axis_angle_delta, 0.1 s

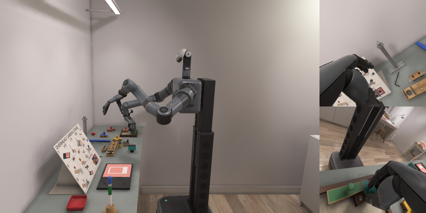R 454 -334 47, -1 -1 -100, -56 83 -1, 13, tips 17 32 123, 25 61 124, 6 62 124, -14 43 57. L 587 152 335, 0 0 -100, -100 0 0, 96, tips 17 13 122, 29 -106 123, 6 -107 125, -18 -107 121. Base. Camera 488 1769 716, -13 -97 -20, -99 13 3

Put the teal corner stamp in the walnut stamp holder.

right position: 0.0 0.0 0.8; gripper: 3.4; thumb: 0.0 -1.1 0.0; index: 0.1 1.2 0.0; middle: 0.0 1.1 0.0; ring: 0.0 -0.2 0.6
left position: 0.0 0.0 0.0
base: 0.0 0.0 0.0
